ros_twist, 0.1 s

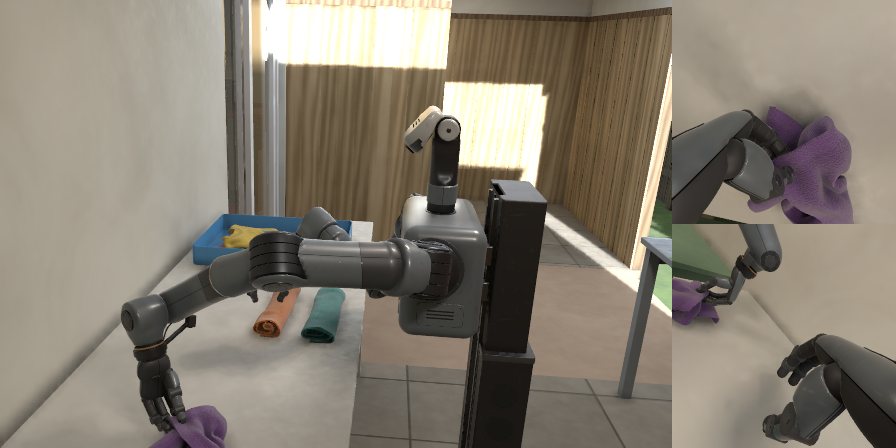R 454 -57 986, 16 7 -99, 89 41 17, 50, tips 17 14 123, 27 80 125, 6 80 125, -16 80 121. L 553 299 870, -62 53 -57, -43 37 82, 0, tips 18 -44 120, 25 -60 124, 6 -58 124, -13 -53 121. Base. Camera 157 1263 1605, 9 -95 -30, -99 -11 3

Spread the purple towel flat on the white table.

right_twist: {linear: {x: 0.000, y: 0.000, z: 0.000}, angular: {x: 0.00, y: 0.00, z: 0.00}}
right_gripper: {position: 0.050}
right_thumb: {thumb_x: 0.000, thumb_y: 0.000, thumb_z: 0.000}
right_index: {index_x: 0.000, index_y: 0.000, index_z: 0.000}
right_middle: {middle_x: 0.000, middle_y: 0.000, middle_z: 0.000}
right_ring: {ring_x: 0.000, ring_y: 0.000, ring_z: 0.000}
left_twist: {linear: {x: 0.002, y: -0.001, z: 0.046}, angular: {x: -0.09, y: -0.09, z: 0.01}}
left_gripper: {position: 0.000}
left_thumb: {thumb_x: 0.000, thumb_y: 0.000, thumb_z: 0.000}
left_index: {index_x: 0.000, index_y: 0.000, index_z: 0.000}
left_middle: {middle_x: 0.000, middle_y: 0.000, middle_z: 0.000}
left_ring: {ring_x: 0.000, ring_y: 0.000, ring_z: 0.000}
cmd_vel: {linear: {x: 0.000, y: 0.000}, angular: {z: 0.00}}
